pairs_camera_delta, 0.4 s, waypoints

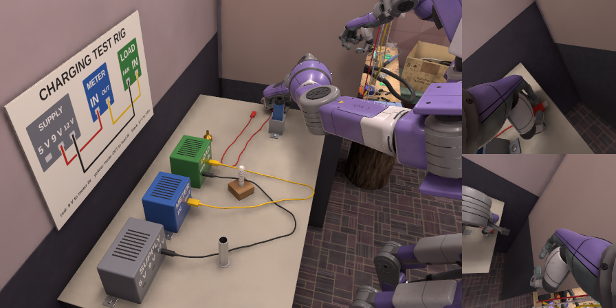R 387 -323 1242, 0 77 64, -69 -46 56, 9, tips 18 30 106, 18 64 108, 6 43 74, -10 40 66. L 148 -140 1328, 0 77 64, 89 29 -36, 5, tips 18 -32 107, 18 -60 108, 6 -45 63, -10 -42 56. Base. Camera 732, 0 -77 -64

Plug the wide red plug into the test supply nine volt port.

R: position x=+1 y=+0 z=+1 rotation rx=-0.1 ry=+0.4 rz=+0.1 thumb thumb_x=+0 thumb_y=+0 thumb_z=+0 index index_x=+0 index_y=+0 index_z=+0 middle middle_x=+0 middle_y=+0 middle_z=+0 ring ring_x=+0 ring_y=+0 ring_z=-1 | L: position x=+0 y=+0 z=+1 grip=+6 thumb thumb_x=+0 thumb_y=+5 thumb_z=+1 index index_x=-1 index_y=-4 index_z=+0 middle middle_x=+0 middle_y=+0 middle_z=+0 ring ring_x=+0 ring_y=+0 ring_z=+0 | base forward=+0 left=+0 turn_left=+0.0
